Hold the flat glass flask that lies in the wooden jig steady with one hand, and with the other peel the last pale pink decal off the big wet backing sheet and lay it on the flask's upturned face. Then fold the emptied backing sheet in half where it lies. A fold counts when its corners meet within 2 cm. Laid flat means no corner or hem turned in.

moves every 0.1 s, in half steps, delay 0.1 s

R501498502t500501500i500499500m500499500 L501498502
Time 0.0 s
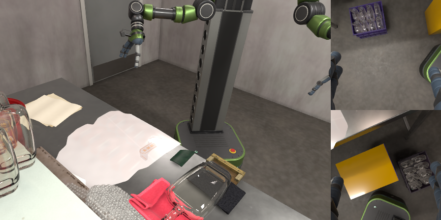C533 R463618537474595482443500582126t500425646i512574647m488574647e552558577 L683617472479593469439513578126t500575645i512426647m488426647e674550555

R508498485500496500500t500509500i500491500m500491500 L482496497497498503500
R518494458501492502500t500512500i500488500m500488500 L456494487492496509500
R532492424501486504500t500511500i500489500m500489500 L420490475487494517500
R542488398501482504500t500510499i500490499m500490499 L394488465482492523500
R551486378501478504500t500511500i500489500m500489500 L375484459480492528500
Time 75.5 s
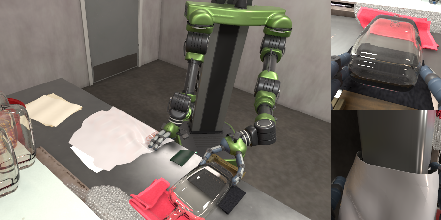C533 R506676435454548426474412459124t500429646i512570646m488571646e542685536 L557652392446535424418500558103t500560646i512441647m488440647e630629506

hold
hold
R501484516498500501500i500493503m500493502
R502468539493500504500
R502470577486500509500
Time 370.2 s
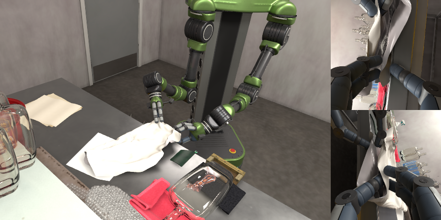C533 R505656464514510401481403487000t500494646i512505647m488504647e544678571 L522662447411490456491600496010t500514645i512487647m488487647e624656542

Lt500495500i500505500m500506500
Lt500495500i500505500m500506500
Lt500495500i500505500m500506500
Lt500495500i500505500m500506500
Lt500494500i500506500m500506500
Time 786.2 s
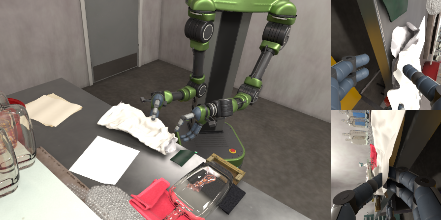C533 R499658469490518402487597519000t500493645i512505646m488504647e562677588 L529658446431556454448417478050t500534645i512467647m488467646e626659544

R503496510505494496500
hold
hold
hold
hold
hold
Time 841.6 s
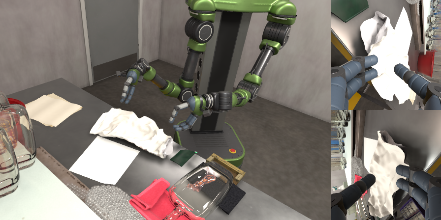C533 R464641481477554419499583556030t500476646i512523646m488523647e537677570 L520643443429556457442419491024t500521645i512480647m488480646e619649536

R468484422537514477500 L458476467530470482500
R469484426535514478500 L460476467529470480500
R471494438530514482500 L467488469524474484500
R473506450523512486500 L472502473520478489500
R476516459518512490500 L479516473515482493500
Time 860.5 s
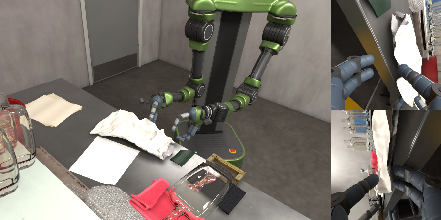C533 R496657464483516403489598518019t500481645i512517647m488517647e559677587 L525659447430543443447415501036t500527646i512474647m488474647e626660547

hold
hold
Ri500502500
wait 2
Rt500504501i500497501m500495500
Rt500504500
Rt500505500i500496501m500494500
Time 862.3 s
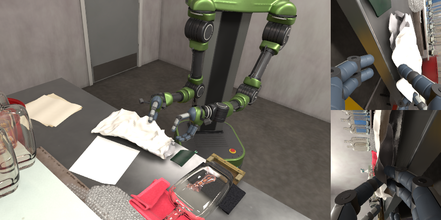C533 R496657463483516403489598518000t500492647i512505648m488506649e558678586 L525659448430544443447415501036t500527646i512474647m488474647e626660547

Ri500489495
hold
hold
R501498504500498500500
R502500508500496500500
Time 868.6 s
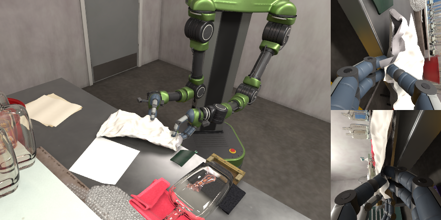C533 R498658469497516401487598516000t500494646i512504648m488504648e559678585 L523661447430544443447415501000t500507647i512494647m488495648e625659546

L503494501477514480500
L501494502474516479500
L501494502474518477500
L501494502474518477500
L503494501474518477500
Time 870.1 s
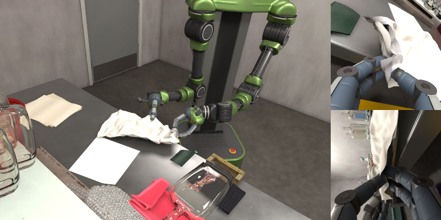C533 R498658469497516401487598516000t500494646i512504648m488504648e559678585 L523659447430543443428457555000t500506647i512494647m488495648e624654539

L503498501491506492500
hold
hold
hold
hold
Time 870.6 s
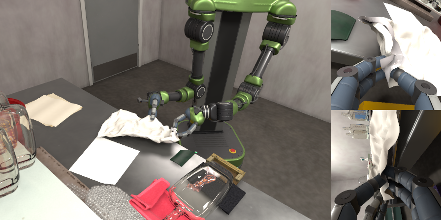C533 R498658469497516401487598516000t500494646i512504648m488504648e559678585 L523659447430543443429466561000t500506647i512494647m488495648e624653538

hold
L501498502511494507500
L501498502520488517500
L501500504529482524500
L503500503531480525500
L503500503532480527500
L503498501532480527500
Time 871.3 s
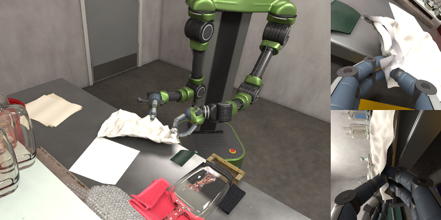C533 R498658469497516401487598516000t500494646i512504648m488504648e559678585 L523659447430544443428451550000t500506647i512494647m488495648e624655540

L501498502532480527500
L501500502530480526500
L501500504521486518500
L503500501512492511500
L503498501
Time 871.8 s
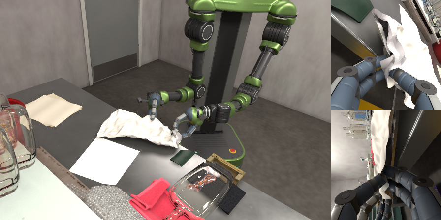C533 R497658469497516401487598516000t500494646i512504648m488504648e559678585 L523659447430544443434431528000t500506647i512494647m488495648e625657543

hold
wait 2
Lt500485492i500511494m500512494
Lt500498496i500500497m500500497
Lt500512499i500488499m500488499
Lt500516500i500485500m500484500
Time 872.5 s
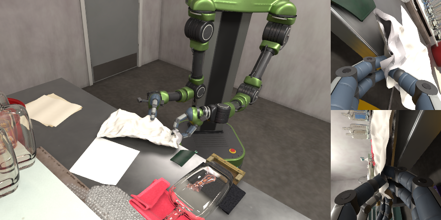C533 R498658469497516401487598516000t500494646i512504648m488504648e559678585 L523659447430544443435429526000t500507645i512494646m488494647e625657543

Lt500516501i500485501m500484501
Lt500508500i500492500m500491500
Lt500502500i500497500m500497500
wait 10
L508496506501498504500
L514494512504498505500
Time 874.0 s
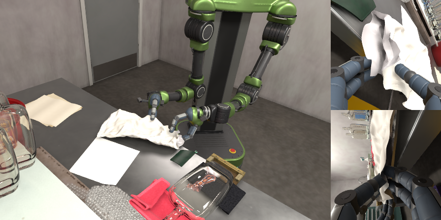C533 R498658469497516401487598516000t500494646i512504648m488504648e559678585 L523659447430544443435429526026t500522646i512479646m488479647e625657543

L520492517505496509500
L521492518507496508500
L521492518508496510500
L521492518508496510500
L523492518506496511500
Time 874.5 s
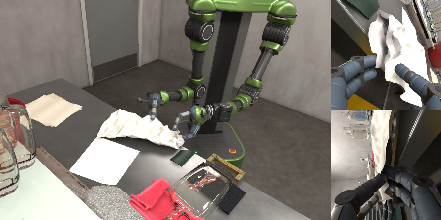C533 R498658469497516401487598516000t500494646i512504648m488504648e559678585 L527658450429542443438424521026t500522646i512479646m488479647e627660546

L520492517505496509500
L514494512
L509494508
L503498503501500502500
hold
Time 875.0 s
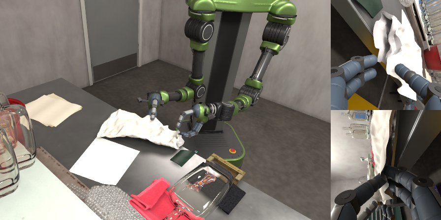C533 R498658469497516401487598516000t500494646i512504648m488504648e559678585 L530657452428541443441421518026t500522646i512479646m488479647e630663549

hold
hold
L502496499491506490500t500498500i500501500m500502500
L503492495479512482500t500493498i500505499m500506499
L504490492472518473500t500497499i500502500m500502499
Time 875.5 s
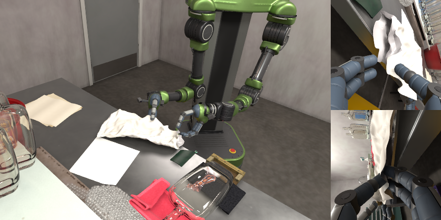C533 R498658469497516401487598516000t500494646i512504648m488504648e559678585 L530657452428541443440422520025t500521646i512479646m488480647e630663549

L503488491469520470500t500493497i500506498m500506498
L503488491467520469500t500501501i500500501m500500501
L503488491467520469500m500499501
L503488491467520469500m500498501
L502486493467520469500
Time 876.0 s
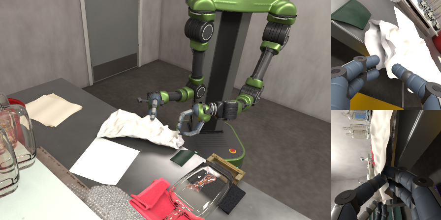C533 R498658469497516401487598516000t500494646i512504648m488504648e559678585 L530655450429543444431443544019t500518645i512482647m488483647e629660544

L502488493467520469500t500501500
L501488491469520468500
L499492490475518475500
L494494487481514479500
L487500487484510484500
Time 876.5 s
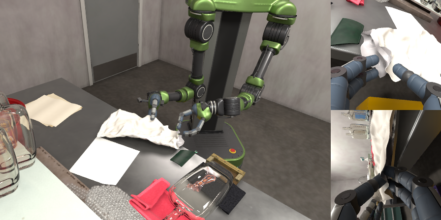C533 R498658469497516401487598516000t500494646i512504648m488504648e559678585 L530654448431545444429469563020t500519645i512481647m488482647e627655539

L485500486487508485500
L486502488487508487500
L486500488487508487500
L486502488487508487500
L486500488488506489500
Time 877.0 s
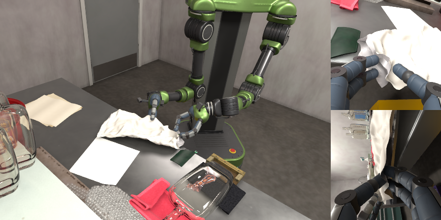C533 R498658469497516401487598516000t500494646i512504648m488504648e559678585 L527654445432546443430482570020t500519645i512481647m488482647e624651535

L491500490491506492500
hold
hold
hold
hold
Lt500499500i500503500m500502500
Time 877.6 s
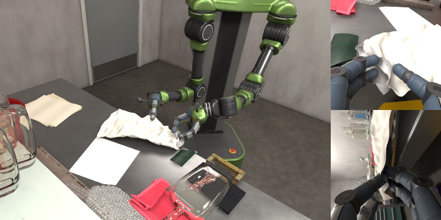C533 R498658469497516401487598516000t500494646i512504648m488504648e559678585 L525655443432546443432489572020t500519645i512481647m488482647e622648533

Lt500495500i500506500m500505500
Lm500505500
Lt500495500i500506500m500505500
Lt500495500i500506500m500505500
Lt500495500i500506500m500505500
Lt500495500i500506499m500506500
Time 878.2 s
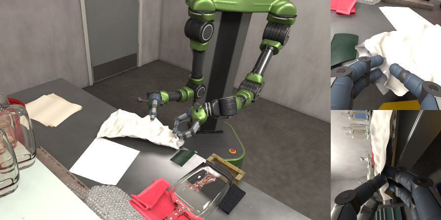C533 R498658469497516401487598516000t500494646i512504648m488504648e559678585 L525655443432546443432489572008t500513645i512489647m488488647e622648533

Lt500495500i500507499m500506499
Lt500494499i500507499m500507499
Lt500498499m500508499
Li500506499
Lm500508498
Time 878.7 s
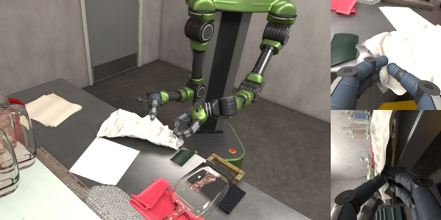C533 R497658469497516401487598516000t500494646i512504648m488504648e559678585 L525655443432546443432489572000t500510646i512495647m488492648e622648533

Lt500493497i500504498m500505497
Lt500487495i500507496m500508496
Lt500482492i500511494m500510494
hold
hold
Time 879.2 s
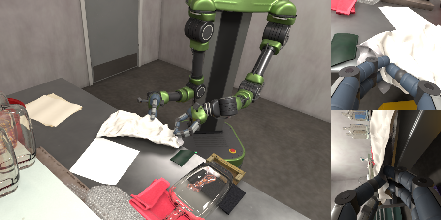C533 R497658469497516401487598516000t500494646i512504648m488504648e559678585 L525655443432546443432489572000t500508645i512497647m488497646e622648533

hold
hold
hold
hold
hold
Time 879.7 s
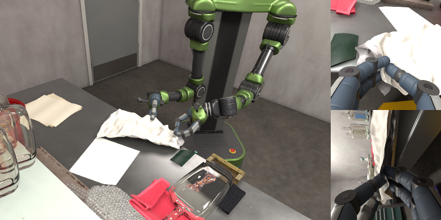C533 R498658469497516401487598516000t500494646i512504648m488504648e559678585 L525655443432546443432489572000t500507645i512497646m488497646e622648533

R501496502 L504500499509494508500
Rt500516492i500486494m500486493 L506500498520488517500
R499496503t500517491i500486493m500485493 L507500496528484522500
L509500495531484525500
R499498504t500517491i500486493 L509500495532484527500
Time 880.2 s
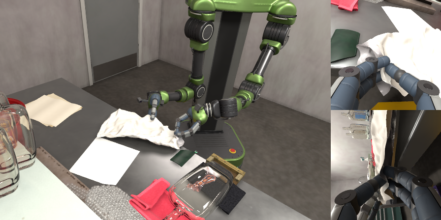C533 R497657469497516401487598516000t500494646i512504647m488504648e559678585 L526655442432547444430478568000t500507645i512497646m488497646e623648533

L508500493532482527500
L508500493532482527500
L508498493532482527500
R499498503 L509500495532484527500
L509500495530484528500
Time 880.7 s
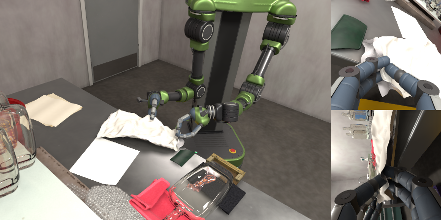C533 R497657469497516401487598516000t500494646i512504647m488503648e559678585 L527655441430547446429452551000t500507645i512497646m488497646e624650534

R497498505 L507500496530484526500
R497498505 L507500496529484524500
R497498505 L505500496528486520500
R497498505 L505502496528488520500
R496498506 L505502496528488520500
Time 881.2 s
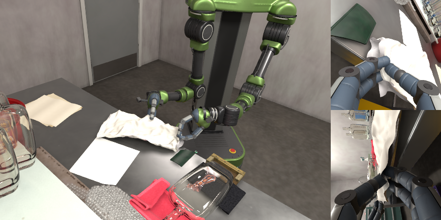C533 R497657469497516401487598516000t500494646i512504647m488503648e559678585 L528656440427545449435431531000t500507645i512498646m488497646e626652536

R496498506 L507502496526488521500
R496498506 L507500496526486521500
R496498506 L507500496526486521500
R496498508 L506500494528486520500
L506502494527488519500
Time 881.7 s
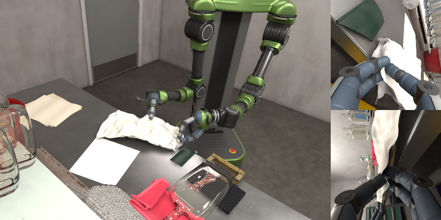C533 R496657470497516401487598516000t500494646i512504647m488503648e559678585 L529656439425544451444418511000t500507645i512498646m488497646e626654537

L505500496520492515500
R499498504 L506500498
hold
L504498499500498500500
L504498499
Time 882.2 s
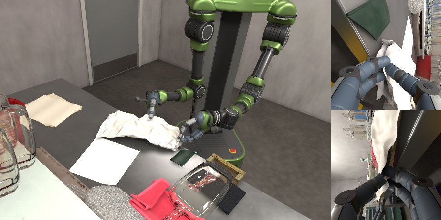C533 R495658470497516401487598516000t500494646i512504647m488503648e559678584 L529657438423543453452412498000t500507645i512498646m488497646e626654538

hold
hold
R497498505
hold
R496498508
R496496508
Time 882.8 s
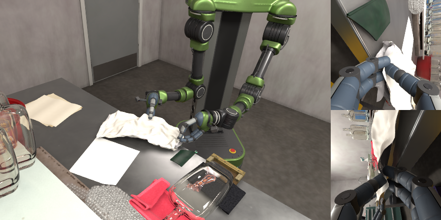C533 R495658470497516401487598516000t500494646i512504647m488503648e559678584 L529657438424544452451413498000t500507645i512498646m488497646e626654538

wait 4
R499498504
hold
R503498501 L504498501
R504498501 L503498503
R508498498 L503500503
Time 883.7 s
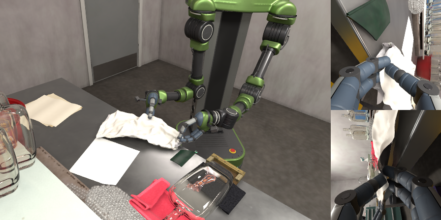C533 R495657471497516401487598516000t500494646i512504647m488503648e559678584 L529657438424544452451413498000t500507645i512498646m488497646e626654538

R508498498 L502500506
R510498497
R510498497 L500498506
R511498496 L498498507
R510498497 L498498507
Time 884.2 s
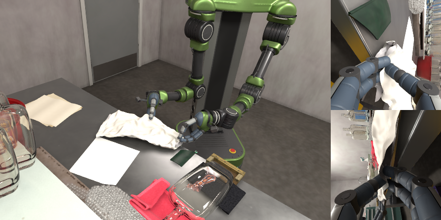C533 R496658470497516401487598516000t500494646i512504647m488503648e559678585 L529657438424544452451413498000t500506645i512498646m488497646e626655538

R508498498
hold
hold
hold
hold
hold
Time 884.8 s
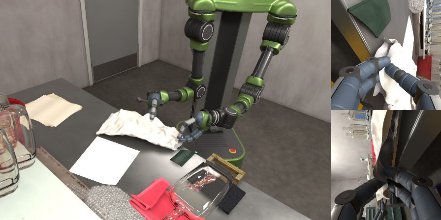C533 R497658469497516401487598516000t500494646i512504647m488503648e559678585 L528657439424544452451413498000t500506645i512498646m488497646e626655539

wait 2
Lt500488494i500509495m500509496
L503496501t500496497i500500498m500500498
Lt500507500i500490500m500491500
L504494501t500512501i500486501m500487501
Lt500513502i500485502m500486502
L504494501t500507501i500491501m500492501
Li500497500m500497500
L504496501
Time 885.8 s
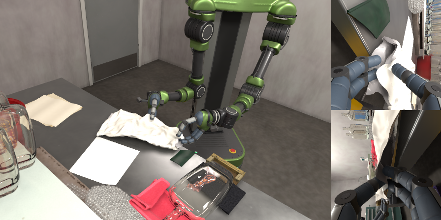C533 R497658469497516401487598516000t500494646i512504647m488503648e559678585 L529657439424544452451413498018t500518646i512483647m488483647e626655539

L503496501
hold
hold
hold
L509496501
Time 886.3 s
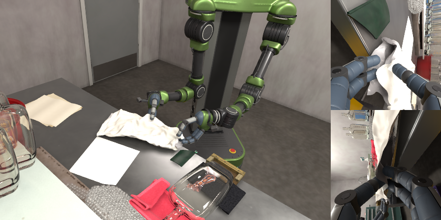C533 R497658469497516401487598516000t500494646i512504647m488503648e559678585 L529656439424544452451413498018t500518645i512483647m488483647e627655538

L517494501
L523492499
L523492499
L523492499
L523494501
